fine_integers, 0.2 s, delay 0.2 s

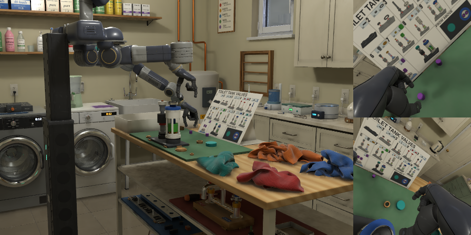R 501 -120 270, -1 0 -100, 97 -24 -1, 50, tips 15 2 125, 15 90 125, 7 44 74, -10 40 66, -21 39 60. L 670 138 68, 0 0 -100, -98 19 0, 21, tips 15 -21 124, 15 -72 125, 6 -43 74, -10 -40 66, -22 -39 60. Base. Camera -468 -1840 451, 46 87 -15, 88 -47 0
50110,-12000,26979,-24730,-19311,185,4978,1512,231,12453,1506,9044,12549,667,4374,7373,-1001,4037,6581,-2129,3915,5959,66971,13779,6836,20029,-24164,30,2119,1475,-2149,12419,1501,-7222,12520,581,-4314,7374,-1001,-4009,6636,-2171,-3909,6009,0,0,0

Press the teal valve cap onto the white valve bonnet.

55612,-15988,20089,-19976,-24274,-15,4968,1520,198,12450,1507,9062,12548,668,4375,7383,-1006,4045,6553,-2097,3920,5966,67013,13750,6817,20027,-24163,28,2114,1460,-2132,12419,1468,-7236,12518,568,-4315,7385,-1006,-4014,6661,-2152,-3910,6017,3,-3,-1
